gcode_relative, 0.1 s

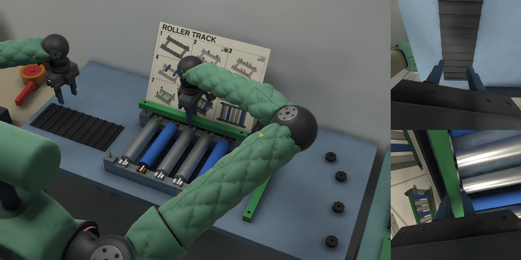R 786 -91 119, 0 0 -100, -100 -1 0, 25. L 657 339 160, 0 0 -100, 98 -19 0, 51. Base. Camera -390 -682 1322, 65 32 -69, 43 -90 -1

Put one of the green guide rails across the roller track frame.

T1 G91 G1 X-0.5 Y1.4 Z0.0 A0.0 B0.0 C0.0 S0.0
